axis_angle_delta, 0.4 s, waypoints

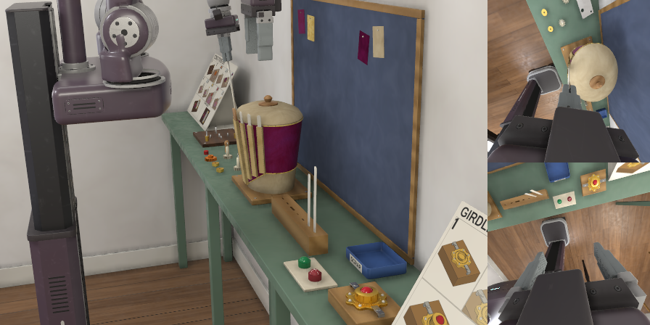R 314 -258 525, 0 0 -100, 0 -100 0, 94. L 385 451 409, 10 -10 -99, 89 -44 13, 1. Base. Camera -20 -1634 726, 20 93 -30, 98 -22 -3

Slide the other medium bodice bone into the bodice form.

right position: 0.0 0.0 0.0
left position: 0.9 -0.9 -9.6; rotation: -0.59 -0.73 -0.33 0.1; gripper: 0.0
base: 0.0 0.0 0.0
